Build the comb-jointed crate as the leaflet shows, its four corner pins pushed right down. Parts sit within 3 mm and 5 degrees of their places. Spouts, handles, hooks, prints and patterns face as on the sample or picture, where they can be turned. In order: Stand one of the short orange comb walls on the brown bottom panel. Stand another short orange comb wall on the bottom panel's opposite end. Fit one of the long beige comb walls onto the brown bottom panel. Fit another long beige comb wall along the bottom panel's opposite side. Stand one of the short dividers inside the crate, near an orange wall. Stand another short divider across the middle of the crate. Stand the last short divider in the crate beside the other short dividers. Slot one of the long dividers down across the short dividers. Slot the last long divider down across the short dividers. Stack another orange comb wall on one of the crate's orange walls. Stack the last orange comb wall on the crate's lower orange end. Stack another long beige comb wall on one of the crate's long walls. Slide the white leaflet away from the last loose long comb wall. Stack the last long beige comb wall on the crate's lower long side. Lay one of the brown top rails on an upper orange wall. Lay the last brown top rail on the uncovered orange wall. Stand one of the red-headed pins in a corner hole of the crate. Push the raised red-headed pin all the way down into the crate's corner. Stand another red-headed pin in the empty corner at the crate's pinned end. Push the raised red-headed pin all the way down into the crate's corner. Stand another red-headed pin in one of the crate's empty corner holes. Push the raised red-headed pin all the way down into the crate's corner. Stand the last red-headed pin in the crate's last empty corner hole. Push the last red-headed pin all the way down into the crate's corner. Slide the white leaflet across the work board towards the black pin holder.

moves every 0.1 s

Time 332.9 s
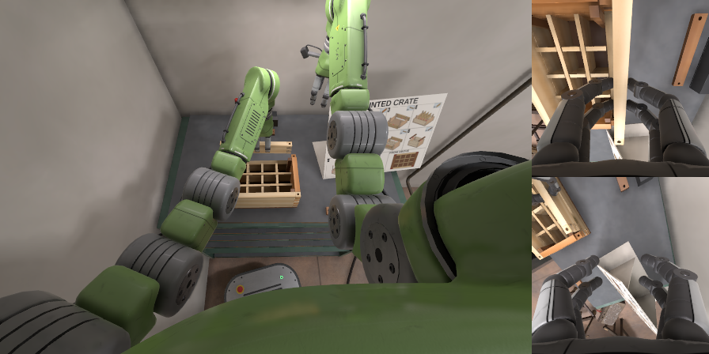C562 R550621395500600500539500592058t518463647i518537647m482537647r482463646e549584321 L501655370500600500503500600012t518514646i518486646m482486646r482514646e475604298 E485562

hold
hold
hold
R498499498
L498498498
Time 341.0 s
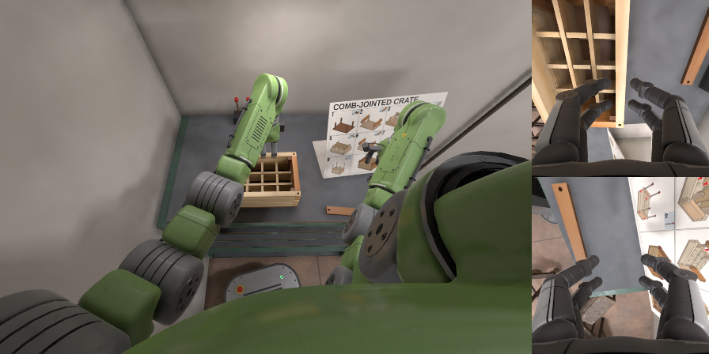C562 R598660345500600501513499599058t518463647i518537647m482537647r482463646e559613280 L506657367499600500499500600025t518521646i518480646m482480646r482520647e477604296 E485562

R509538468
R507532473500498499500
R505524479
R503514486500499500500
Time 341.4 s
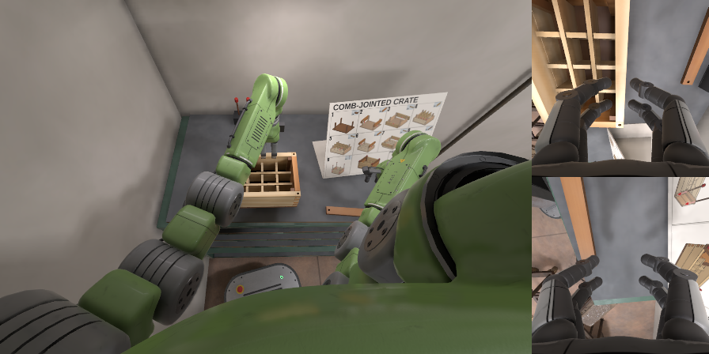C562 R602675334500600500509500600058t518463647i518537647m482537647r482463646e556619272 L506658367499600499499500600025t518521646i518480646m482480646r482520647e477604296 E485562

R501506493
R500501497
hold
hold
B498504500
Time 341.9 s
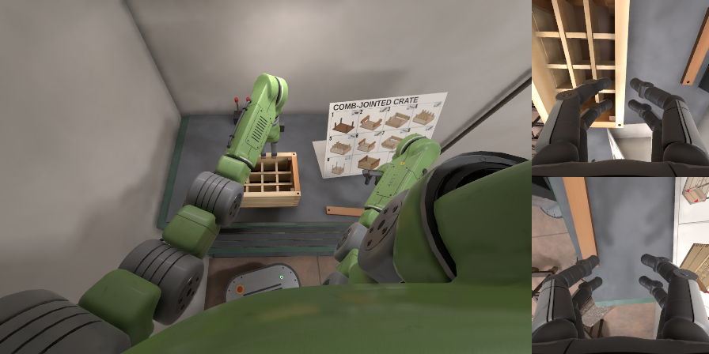C562 R602676333500600500509500600058t518463647i518537647m482537647r482463646e555619271 L506658367499600500499500600025t518521646i518480646m482480646r482520647e477604296 E485562

B493515501
B486530502
B481540502
L493496493 B480543502
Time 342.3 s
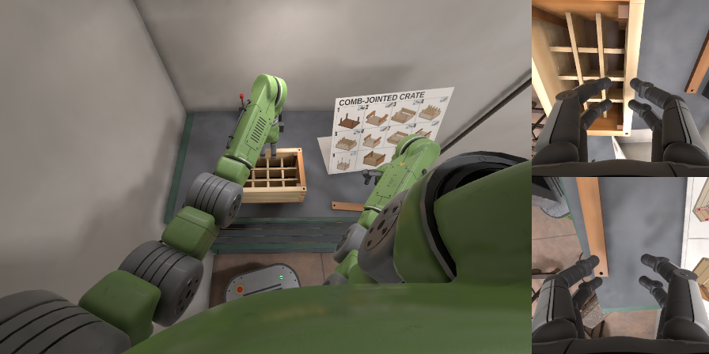C562 R600677331499600499509501600058t518463647i518537647m482537647r482463646e549619266 L504658365499600499499501600025t518521646i518480646m482480646r482520647e471604291 E485562

R495496495 B483536502
B489523501
hold
hold
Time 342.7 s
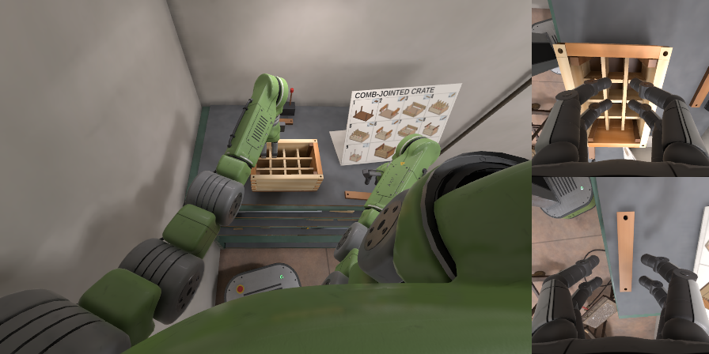C561 R605675335501600501509499600058t518463647i518537647m482537647r482463646e561620275 L509656368501600500499500600025t518521646i518479646m482480646r482520647e482604300 E485562

hold
hold
hold
hold
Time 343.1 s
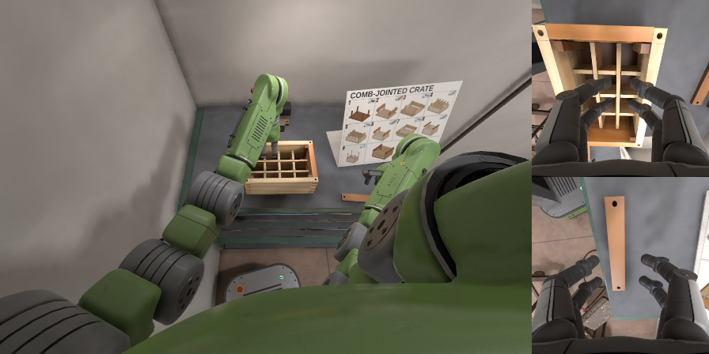C562 R601678332499600499509501600058t518463647i518537647m482537647r482463646e553619269 L505658366499600499499501600025t518521646i518479646m482480646r482520647e474604293 E485562

hold
hold
hold
hold
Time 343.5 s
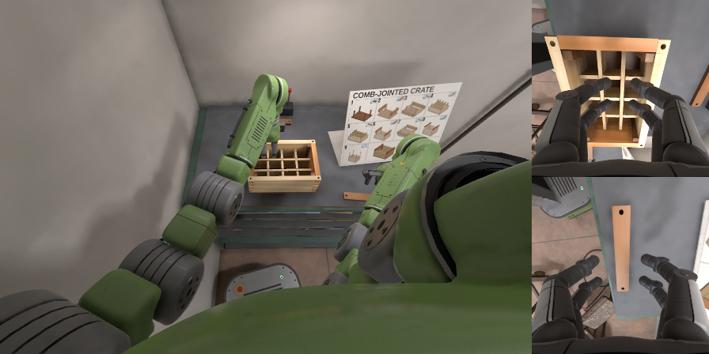C562 R603676333500600500509500600058t518463647i518537647m482537647r482463646e557619272 L507657367500600500499500600025t518521646i518479646m482480646r482520647e478604297 E485562

E498499
E483496
E455491
E422485
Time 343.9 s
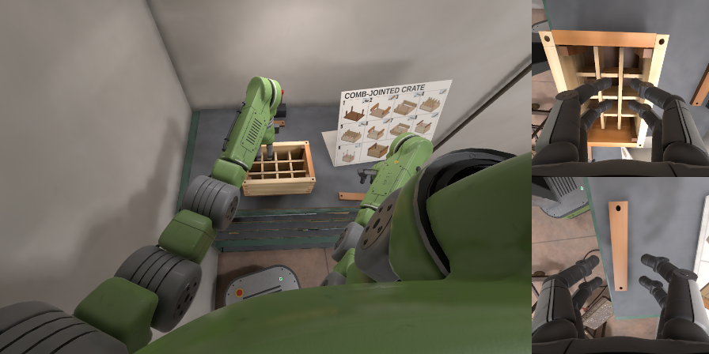C561 R596677338500600500503500600058t518463647i518537647m482537647r482463646e553620273 L498658366499600499493501600025t518521646i518479646m482480646r482520647e473604293 E482561

E400480
E398479
E418483
hold
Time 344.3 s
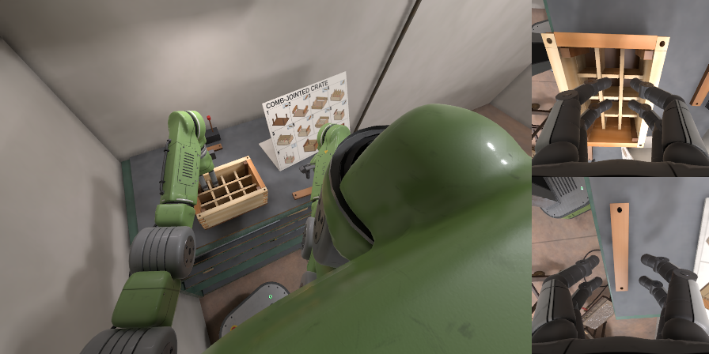C556 R549678365500600500463500593058t518463647i518537647m482537647r482463646e535621289 L448659353500600499454500589025t518521646i518479646m482480646r482520647e453605276 E458556

hold
hold
hold
hold
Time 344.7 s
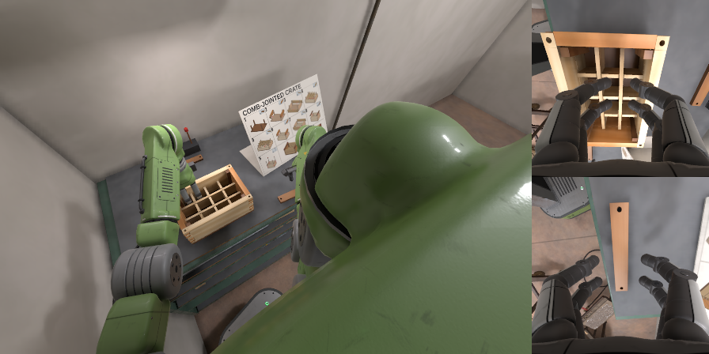C555 R539678368500600500456500590058t518463647i518537647m482537647r482463646e530621291 L439659348500600499447500585025t518521646i518479646m482480646r482520647e450605272 E454555

hold
hold
R500505499t500505500i500495500m500496500r500504500
R499510498m500495500r500505500
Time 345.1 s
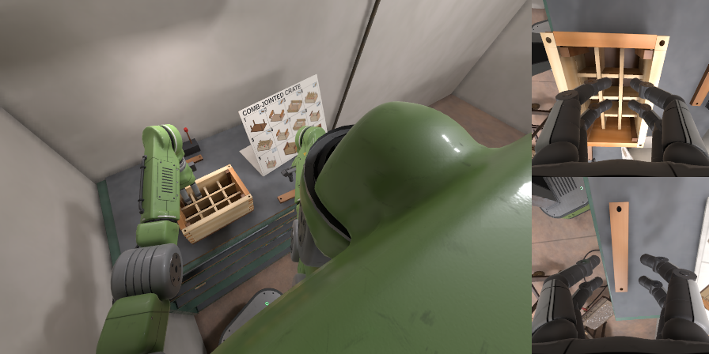C555 R538680368500600500456500590054t518465647i518535647m482535647r482465646e530621291 L439659348500600499447500585025t518521646i518479646m482480646r482520647e450605272 E454555

R498511498t500505500i500495500m500495500r500505500
R499510499t500504500i500495500m500495500r500505500
R499506498t500504499i500495499m500495499r500505499
R500502498t500511498i500485497m500485497r500514497
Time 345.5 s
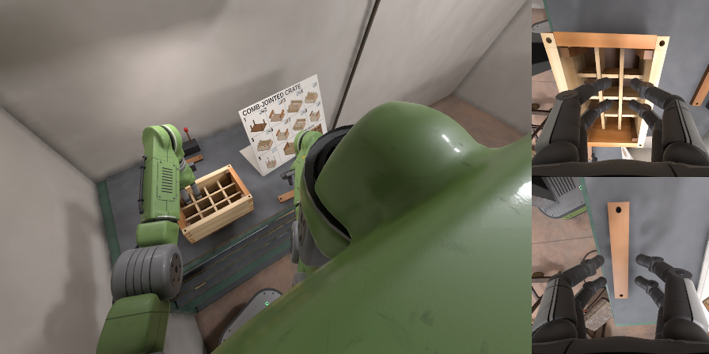C555 R538683368500600500456500590044t518470647i518530647m482530647r482470646e530623291 L439659348500600499447500585025t518521646i518479646m482480646r482520647e450605272 E454555

Rt500502500i500497500m500497500r500502500
Rt500498501i500503501m500503501r500498501
hold
hold
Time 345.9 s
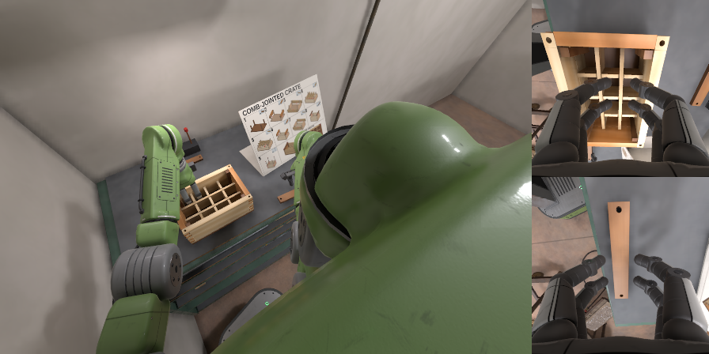C555 R538683368500600500456500590041t518472647i518528647m482529647r482472646e530623291 L439659348500600499447500585025t518521646i518479646m482480646r482520647e450605272 E454555

Rm500501500
Rr500499500
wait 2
R500503499
R499507499501499500500
R499512498
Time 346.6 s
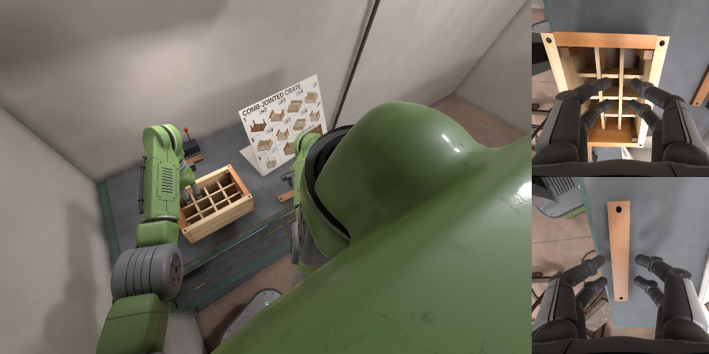C555 R538686368500600500456500590042t518471647i518529647m482529647r482471646e530624291 L439659348500600499447500585025t518521646i518479646m482480646r482520647e450605272 E454555

R500514498
R500513498500500501500
R500509499
R500504499
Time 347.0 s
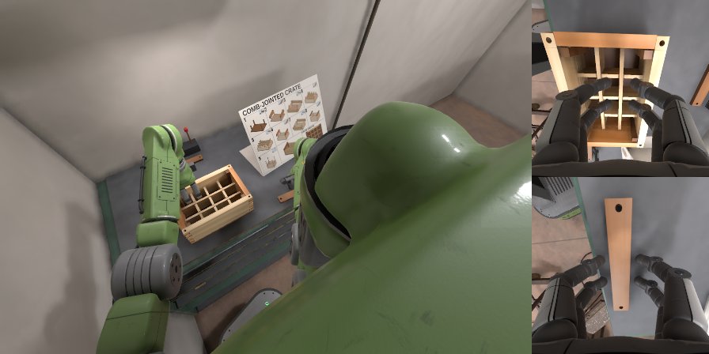C555 R538691368499600500455499590042t518471647i518529647m482529647r482471646e530626291 L439659348500600499447500585025t518521646i518479646m482480646r482520647e450605272 E454555

hold
hold
Rt500503500i500498500m500498500r500502500
Rt500505500i500495500m500495500r500505500
Rt500505500i500495500
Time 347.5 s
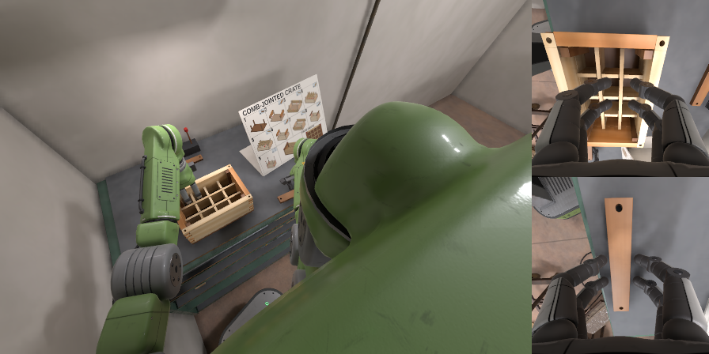C555 R538691368499600500455499590035t518475647i518526647m482526647r482474646e530626290 L439659348500600499447500585025t518521646i518479646m482480646r482520647e450605272 E454555

Rt500505500i500495500m500495500r500504500
Rt500505500i500495500m500495500r500504500
Rt500505500i500495500m500495500r500504500
Rt500501500i500499500m500495500r500504500
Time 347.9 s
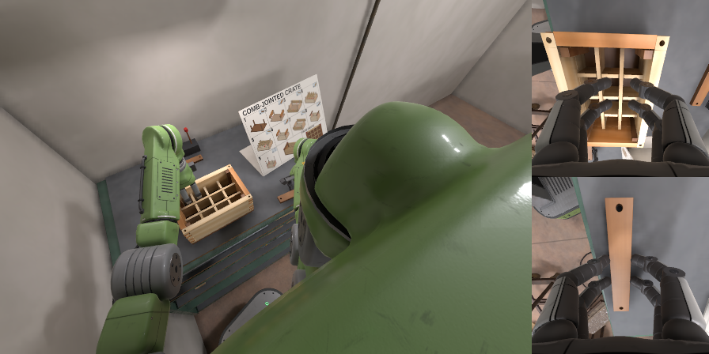C555 R538691368499600500455499589027t518479647i518522647m482522647r482478647e530626290 L439659348500600499447500585025t518521646i518479646m482480646r482520647e450605272 E454555

Rm500501500r500501501
Rt500510497i500487496m500488496r500511497
Rt500519493i500475490m500476490r500523491
Rt500525489i500466484m500467484r500532484
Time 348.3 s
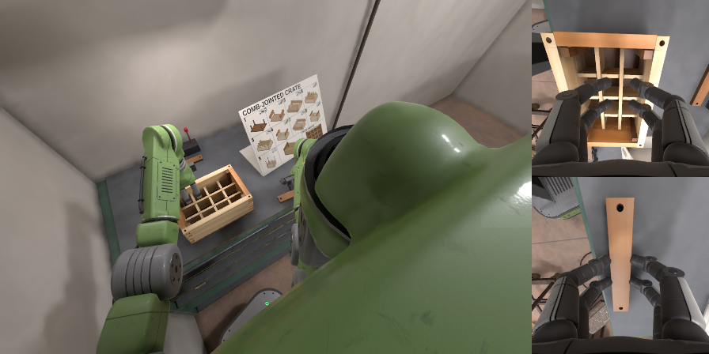C555 R538691368499600500455499589024t518481647i518521647m482520646r482480646e530626290 L439659348500600499447500585025t518521646i518479646m482480646r482520647e450605272 E454555

Ri500467484
Rt500523489
hold
hold
R499493499 L498499492
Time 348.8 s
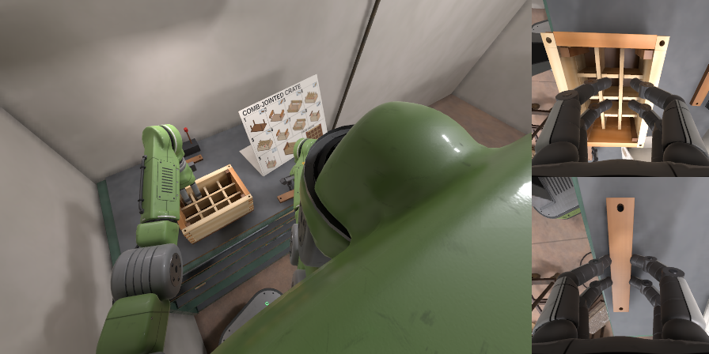C555 R538691368499600500455499590024t518481646i518521646m482520646r482481646e530626290 L439659348500600499447500585025t518521646i518479646m482480646r482520647e450605272 E454555

R496486498500499500500 L496499485500499500500
R489476498501496500500 L492499476500498500500
R481468497501493500500 L488498467500497500500
R472463496500489500500 L484498457500496500500
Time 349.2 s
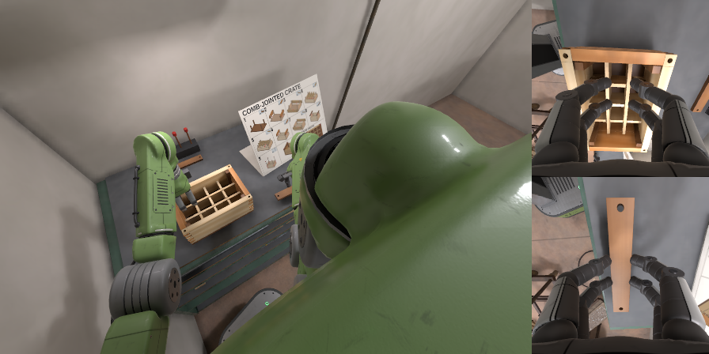C555 R533682367499600501451499587024t518481646i518521646m482520646r482481646e529623289 L435659339499600500445500584025t518521646i518479646m482480646r482520647e449610264 E454555

R465461495499487500500 L482499452500496500500
R461461495500485500500 L481499450500496500500
R459464495500484500500 L482499449499496499500
R457469495499483500500 L482499450499496499500
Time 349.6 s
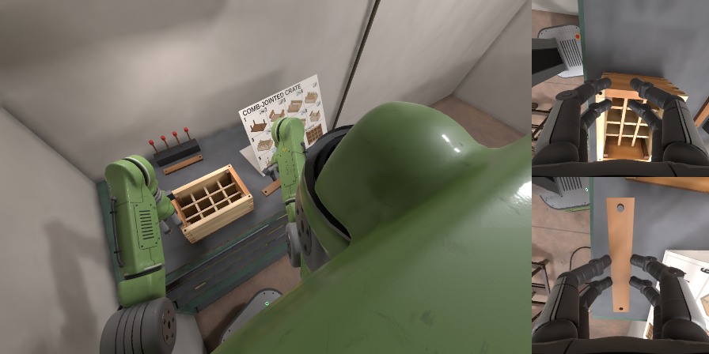C555 R518666366500600501433499575024t518481646i518521646m482520646r482481646e528617290 L428658319500600501440499580025t518521646i518479646m482480646r482520647e449617247 E454555

R455474494499483500500 L481499450499495500500
R453482493500482501500e491496508 L481499450499495500500
R453490491500481501500e490502508 L482499450499496500500
R454495490500481501500 L484499455499497500500
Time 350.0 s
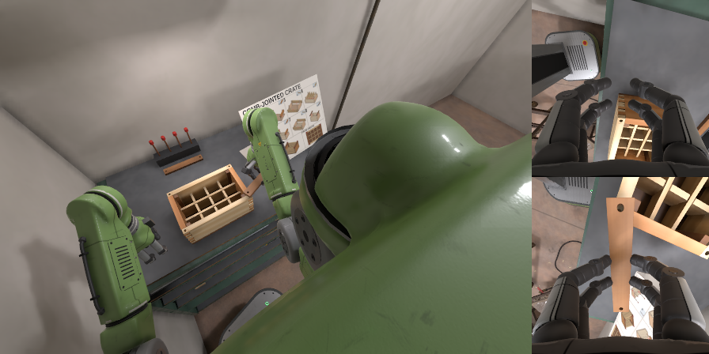C555 R500659364500600501418500557024t518481646i518521646m482520646r482481646e524615293 L421658301500600501435500576025t518521646i518479646m482480646r482520647e450619231 E454555

R455498489500482501500 L486499462499497500500
R456500488500482501500 L490500473499497500500
R457500488500481500500 L494500482
R458500487500481500500 L497499491
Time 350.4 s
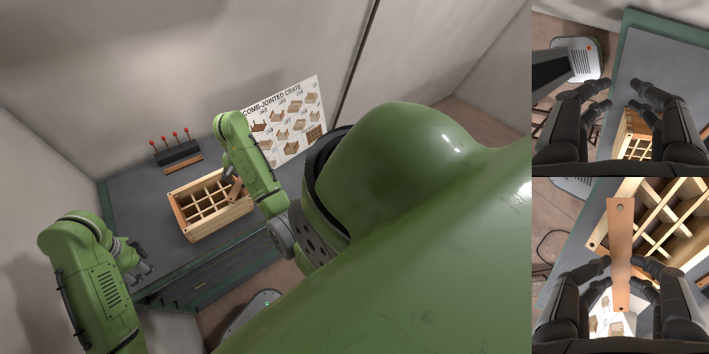C555 R479659360500600500404500530024t518481646i518521646m482520646r482481646e518615296 L415658287500600501432500574025t518521646i518479646m482480646r482520647e452619223 E454555

R458500485500482501500e486495504
R459500483500482501500e486495502
R460500482500481501500e485496502
R461500480500481501500
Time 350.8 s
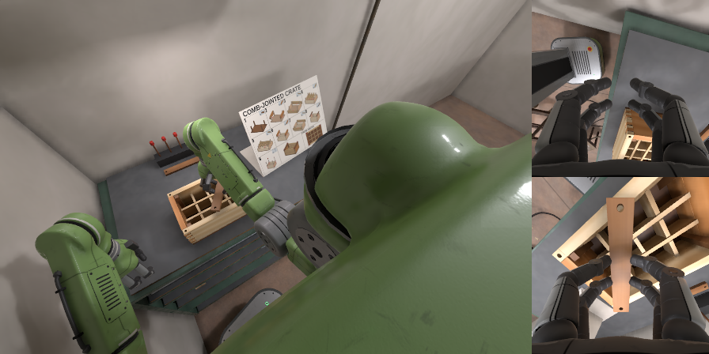C555 R461660353500600500400500503024t518481646i518521646m482520646r482481646e512614297 L415658286500600500432500574025t518521646i518479646m482480646r482520647e452619222 E454555

R462499479500481501500
R463500478500482501500
R463500478500482501500
R464499478500481501500
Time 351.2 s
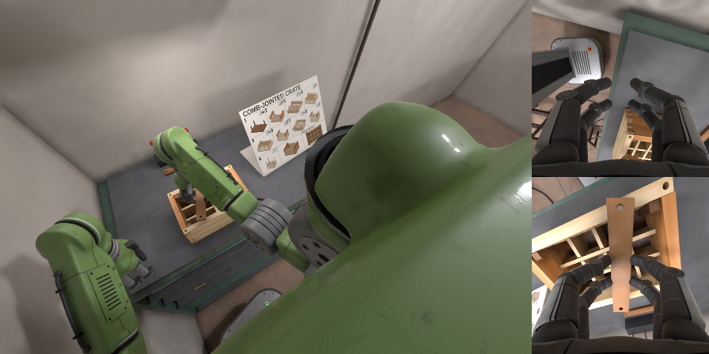C555 R445660344500600500403500475024t518481646i518521646m482520646r482481646e505613298 L415658286500600500432500574025t518521646i518479646m482480646r482520647e452619222 E454555

R465499478500482501500
R469500479500484501500
R473500481500486501500
R481499486500489501500
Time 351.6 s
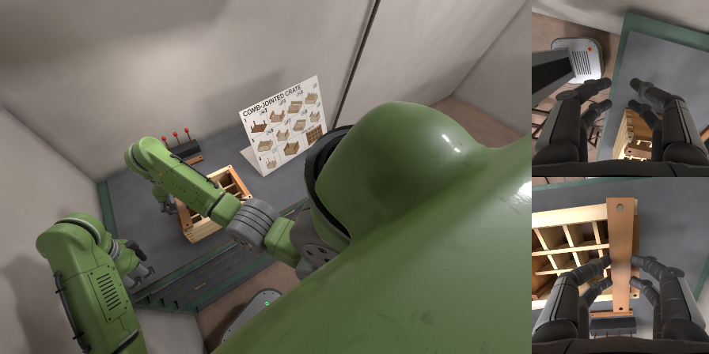C555 R431660336500600500412500453024t518481646i518521646m482520646r482481646e497611298 L415658286500600500432500574025t518521646i518479646m482480646r482520647e452619222 E454555

R488499491500493500500
R495499496
R500499498500499501500
R502499499
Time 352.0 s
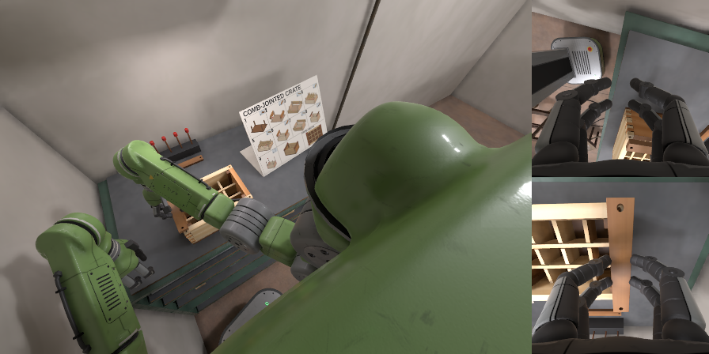C555 R427660334500600500415500447024t518481646i518521646m482520646r482481646e495611297 L415658286500600500432500574025t518521646i518479646m482480646r482520647e452619222 E454555

hold
hold
hold
R501500500 L501500499
L501501500
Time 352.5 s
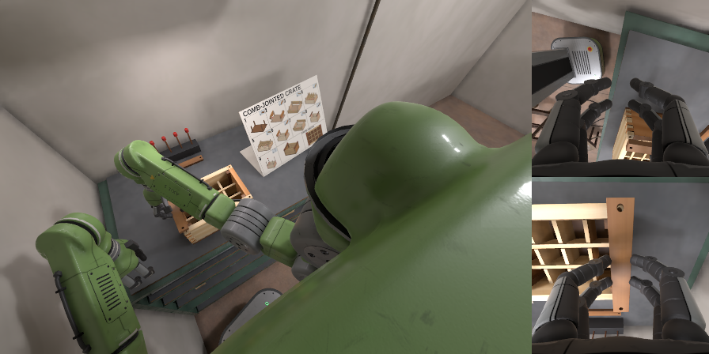C555 R428660334499600500415499447024t518481646i518521646m482520646r482481646e495611297 L415658286500600500432500574025t518521646i518479646m482480646r482520647e452619222 E454555

hold
hold
L501499499
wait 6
R500502500499500499500
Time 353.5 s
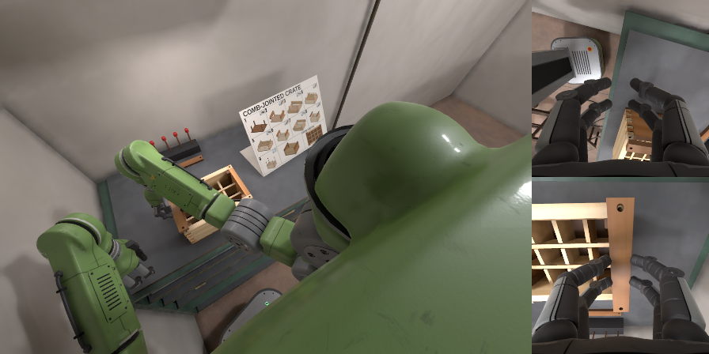C555 R428660334499600500415499447024t518481646i518521646m482520646r482481646e495611297 L415659286500600500432500574025t518521646i518479646m482480646r482520647e452620222 E454555

R500506500499499499500
R500507499
R501507499
R501506499500500500500
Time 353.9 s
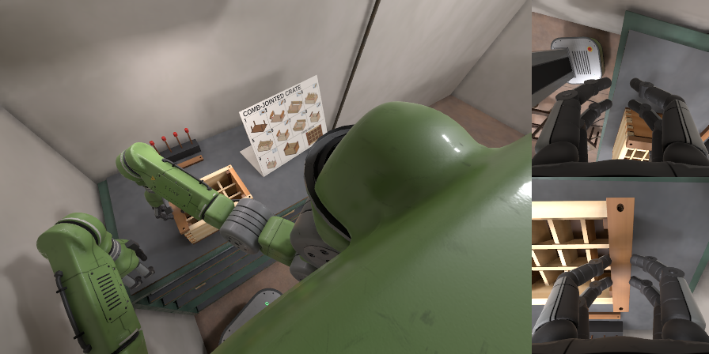C555 R427663334500600499416499446024t518481646i518521646m482520646r482481646e494612298 L415659286500600500432500574025t518521646i518479646m482480646r482520647e452620222 E454555

R501504500
R501502500
R501500499
R501500499
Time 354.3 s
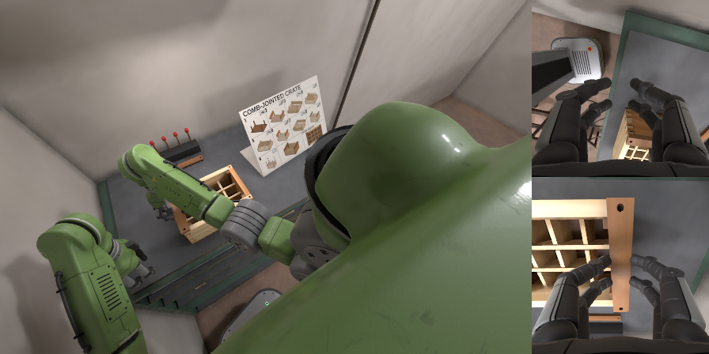C555 R427665334500600499416499446024t518481646i518521646m482520646r482481646e494613298 L415659286500600500432500574025t518521646i518479646m482480646r482520647e452620222 E454555

hold
Rt500517493i500474489m500475490r500523490
Rt500506498i500491497m500491497r500508497
Rt500499500i500501500m500501500r500499500
Rt500499500i500501500
Rt500499500i500501500m500501500r500499500
Rt500498500i500502500m500502500r500498500
Rt500495500i500504500m500504500r500496500
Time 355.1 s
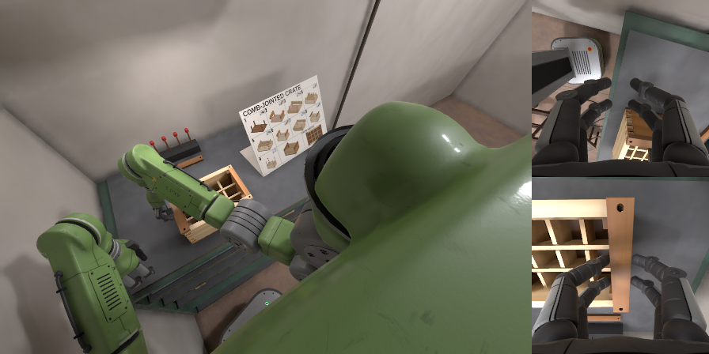C555 R427665334500600499416500446030t518478647i518524647m482523646r482477646e494613298 L415659286500600500432500574025t518521646i518479646m482480646r482520647e452620222 E454555

Rt500495500i500504500m500504500r500496500
Ri500502500m500502500
Rm500501500
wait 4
R501495500 L501495499
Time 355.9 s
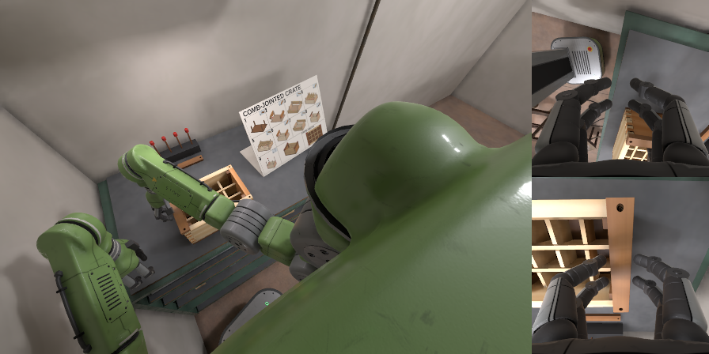C555 R427665334500600499416500446038t518473647i518527647m482526647r482474646e494613298 L415659286500600500432500574025t518521646i518479646m482480646r482520647e452620222 E454555

R500490501 L501490499
R498485504 L501487499
R496483507 L501488499
R496487508501501500500 L501493500
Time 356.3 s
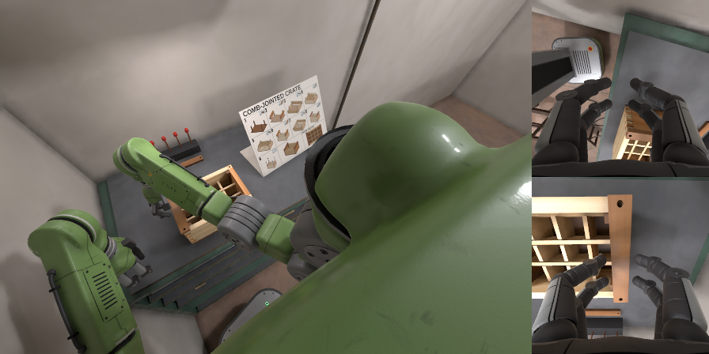C555 R426660335500600499416499446038t518473647i518527647m482526647r482474646e493610299 L415655286500600500432500574025t518521646i518479646m482480646r482520647e452617223 E454555

R496492507
hold
R500498501 L501499499
hold
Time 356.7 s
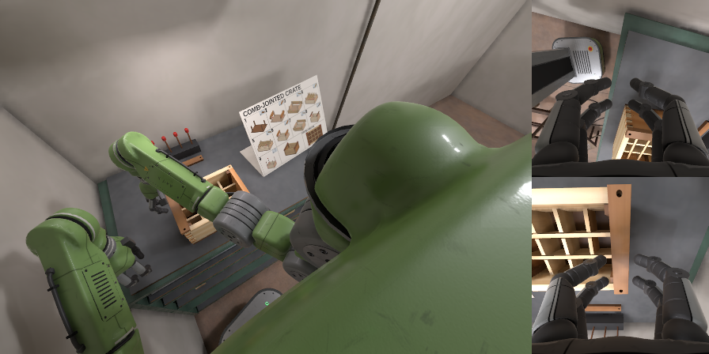C555 R425658338500600499415500447038t518473647i518527647m482526647r482474646e491608300 L416654286500600500432500574025t518521646i518479646m482480646r482520647e452616223 E454555

hold
hold
hold
B500501497
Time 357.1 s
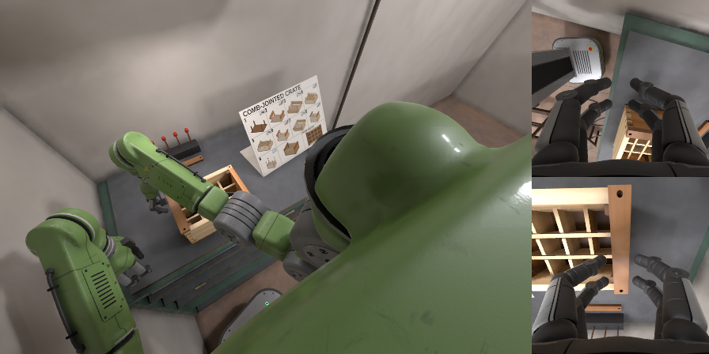C555 R425658338500600500415500447038t518473647i518527647m482526647r482474646e491608300 L416654286500600500432500574025t518521646i518479646m482480646r482520647e452616223 E454555

B501501487
B503501472
B504501457
B506502445
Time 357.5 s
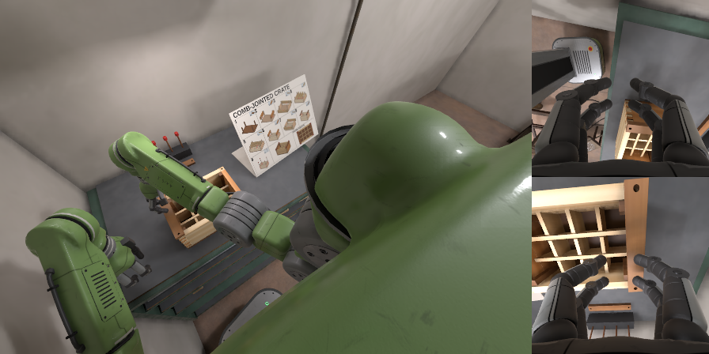C555 R425657338500600500415500447038t518473647i518527647m482526647r482474646e492608302 L416654286500600500432500574025t518521646i518479646m482480646r482520647e452616225 E454555

B507502435
B507502428
B507502425
B508502426
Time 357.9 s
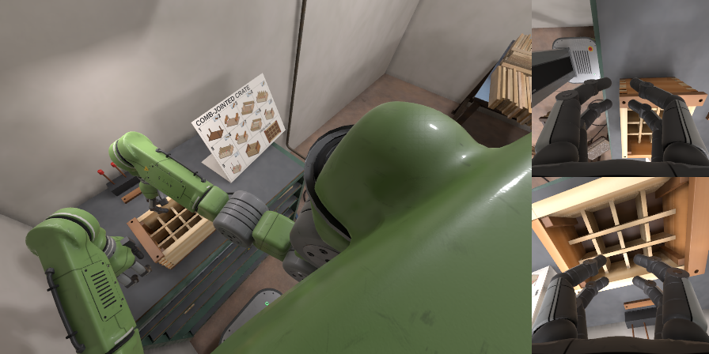C555 R425658338500600500415500447038t518473647i518527647m482526647r482474646e491608300 L416654286500600500432500574025t518521646i518479646m482480646r482520647e452616222 E454555

B508502429
B506502436
B505502446
B504501458
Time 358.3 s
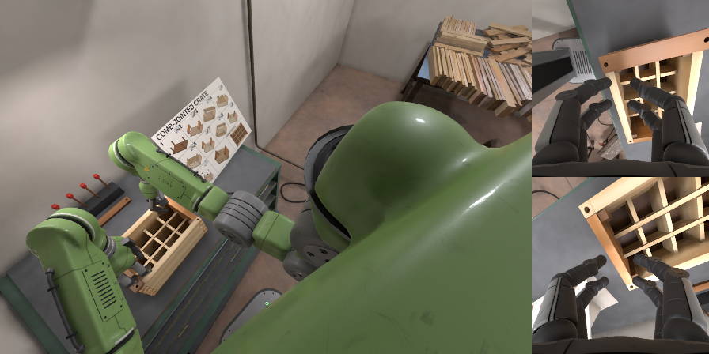C555 R425658338500600499415500447038t518473647i518527647m482526647r482474646e491608300 L416654286500600500432500574025t518521646i518479646m482480646r482520647e452616222 E454555

B503501471
B501500486
B501500491
B501501483
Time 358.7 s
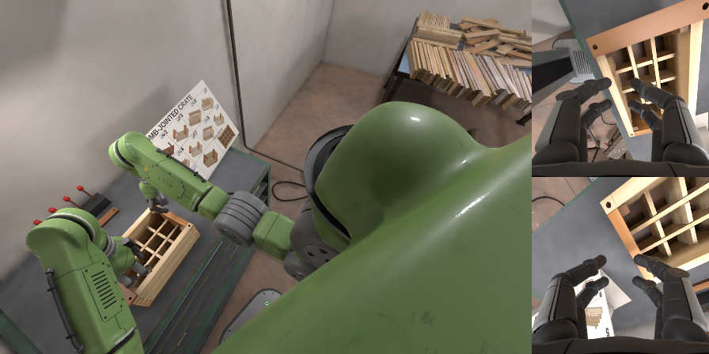C555 R425658338500600500415500447038t518473647i518527647m482526647r482474646e491608300 L416654286500600500432500574025t518521646i518479646m482480646r482520647e452616222 E454555

B502503468
B503504453
B505505442
B505505433
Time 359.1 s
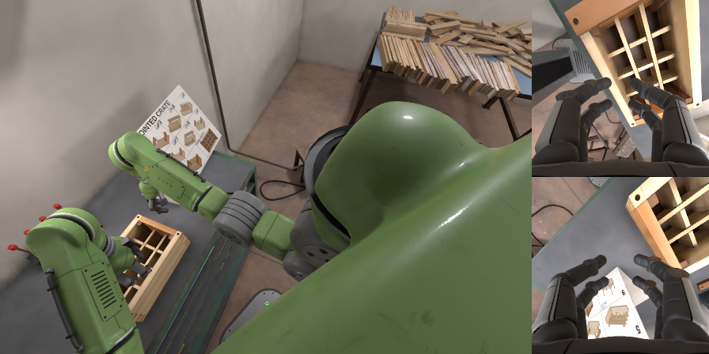C555 R425658338500600500415500447038t518473647i518527647m482526647r482474646e491608301 L415654286500600500432500574025t518521646i518479646m482480646r482520647e452616223 E454555

B506506428
B506506426
B506506427
B505505431
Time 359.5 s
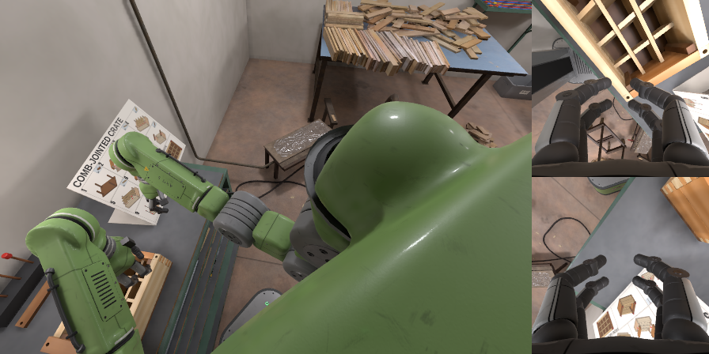C555 R425658338500600500415500447038t518473647i518527647m482526647r482474646e491608300 L416654286500600500432500574025t518521646i518479646m482480646r482520647e452616223 E454555

B504504439
B503503448
B503503461
B502502476
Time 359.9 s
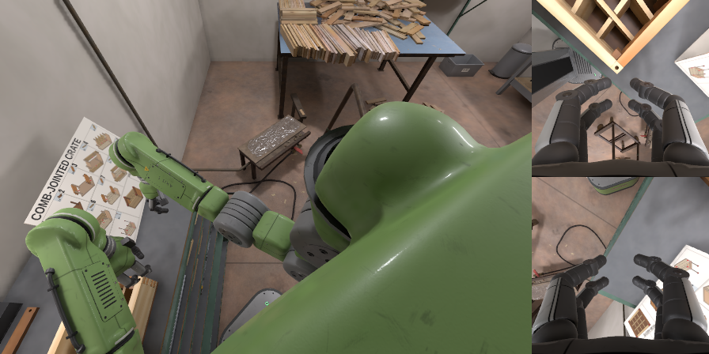C555 R425658338500600499415500447038t518473647i518527647m482526647r482474646e491608300 L416654286500600500432500574025t518521646i518479646m482480646r482520647e452616222 E454555

hold
hold
hold
hold
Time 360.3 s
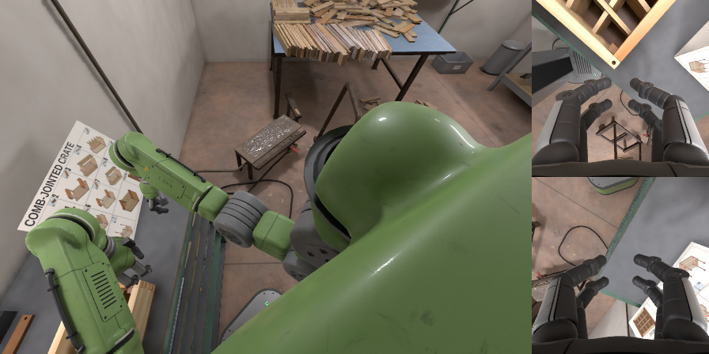C555 R425658338500600500415500447038t518473647i518527647m482526647r482474646e491608300 L416654286500600500432500574025t518521646i518479646m482480646r482520647e452616223 E454555

hold
hold
E502500
E515499
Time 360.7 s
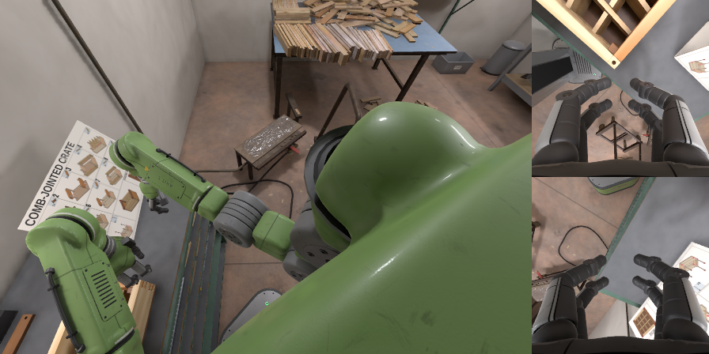C555 R425658338500600500415500447038t518473647i518527647m482526647r482474646e491608300 L416654286500600500433500574025t518521646i518479646m482480646r482520647e452616223 E454555

E538496
E569493
E599490
E626487
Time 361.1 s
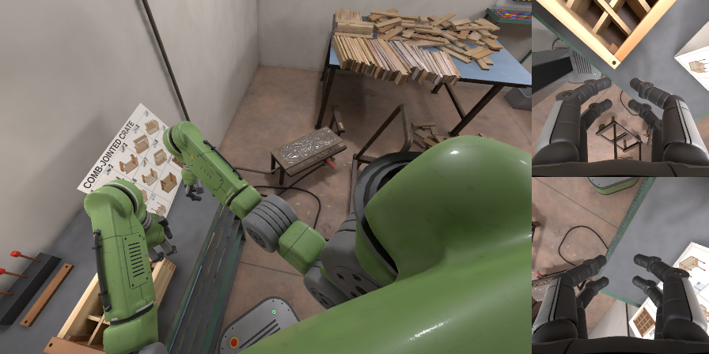C554 R459658356500600500403500474038t518473647i518527647m482526647r482474646e511609301 L435654309500600500457500590025t518521646i518479646m482480646r482520647e451617238 E471554

E647485
E662484
E668483
E665484
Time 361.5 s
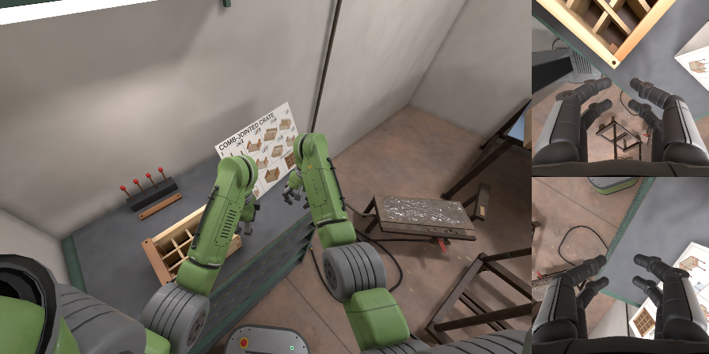C550 R545659356500600500409500541038t518473647i518527647m482526647r482474646e551610280 L497655335500600500524500597025t518521646i518479646m482480646r482520647e465618269 E510550

E654485
E636486
E611489
E581492
